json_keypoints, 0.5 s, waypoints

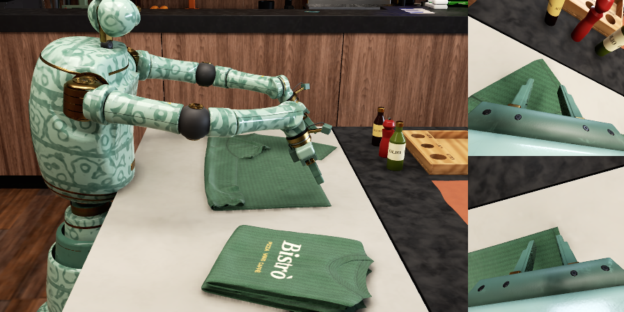R 745 -160 85, 46 3 -89, 3 -100 -1, 41. L 771 280 89, 64 7 -76, 24 -96 11, 49. Base. Camera 542 -1663 728, -3 93 -36, 100 3 0
{"right": {"points": [689.8, -163.4, 191.5, 743.6, -129.7, 85.2, 745.7, -190.4, 84.4]}, "left": {"points": [693.5, 272.1, 180.5, 779.0, 247.3, 92.9, 762.5, 313.7, 85.1]}, "base": [0.0, 0.0, 0.000]}

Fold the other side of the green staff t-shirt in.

{"right": {"points": [702.2, -160.6, 167.2, 759.0, -127.1, 62.5, 761.2, -187.8, 61.9]}, "left": {"points": [709.1, 280.7, 150.5, 794.3, 250.1, 64.5, 791.5, 318.8, 64.8]}}
